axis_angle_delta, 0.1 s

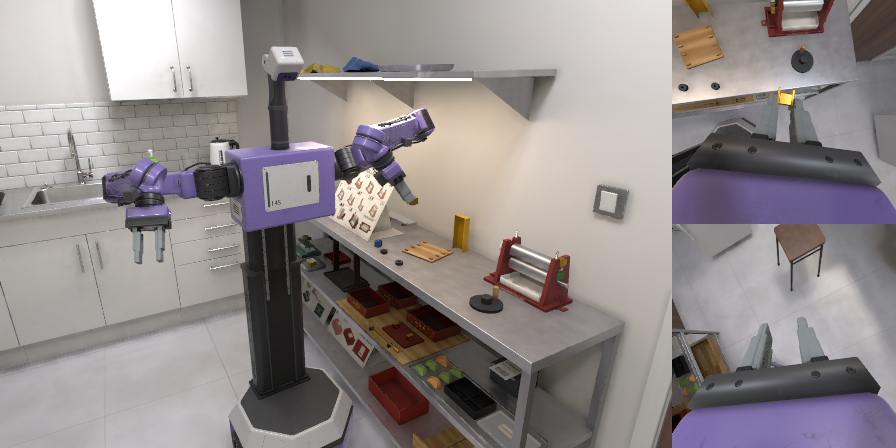R 350 -481 282, 54 -20 -82, -35 -94 0, 37. L 446 225 344, 20 53 -82, 94 -35 0, 21. Base. Camera 1388 -567 691, -82 47 -33, 51 86 -2

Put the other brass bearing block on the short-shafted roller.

right position: -0.2 0.0 0.1; rotation: -0.48 -0.86 -0.18 0.1
left position: -0.1 0.1 0.1; rotation: 0.40 -0.89 -0.23 0.1; gripper: 0.0
base: 4.1 0.1 4.3
